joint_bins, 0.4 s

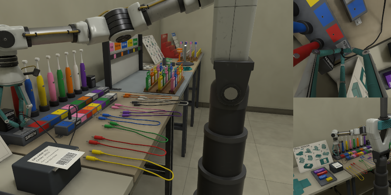R joints 68 -5 -74 48 61 -88 -68, 676 81 65, 0 0 -100, -49 87 -1, 7, tips 0 -10 197, 8 6 197, -7 6 197. Torso joints 432. Base. Camera 45 644 391, 28 -91 -31, -96 -29 -1

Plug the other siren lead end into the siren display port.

128 129 129 131 128 126 129 13 128 128 128 128 128 128 128 128 128 128 128 128 128
